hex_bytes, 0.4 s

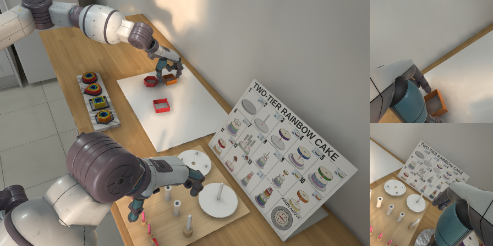R -14 585 352, 0 100 0, 84 0 54, 119, tips 21 -14 152, 30 130 154, 6 130 155. L -23 816 1127, 2 100 1, -89 2 -46, 40, tips 21 -16 153, 21 -99 155, 8 -54 93. Base. Camera 1711, 4 70 71, 100 -6 0

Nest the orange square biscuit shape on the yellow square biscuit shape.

800800800800800800000800800800800800800800800800800800800800800800BB28017A680080785D800800800800800800800
